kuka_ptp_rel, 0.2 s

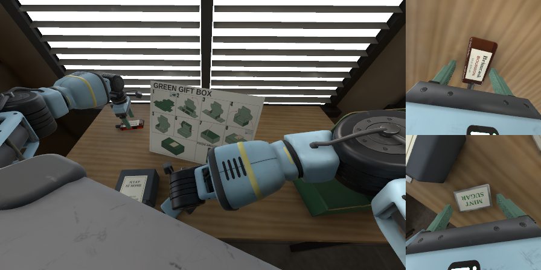R joints 116 -13 -115 105 72 -55 54, 291 158 33, 9 25 -96, 94 -33 0, 101. L joints 100 57 -91 50 92 -76 -66, 548 583 33, 0 1 -100, -86 -52 0, 77. Torso joints 431. Base. Head 22 48. Camera 174 29 539, 62 25 -74, 37 -93 0

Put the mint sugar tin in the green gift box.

R: PTP_REL {A1 -0.51, A2 -1.02, A3 -1.77, A4 -1.35, A5 -0.72, A6 1.55, A7 0.43}
L: PTP_REL {A1 -1.19, A2 -0.74, A3 0.01, A4 -0.72, A5 0.12, A6 1.27, A7 0.01}
L: GRIP(74.1)
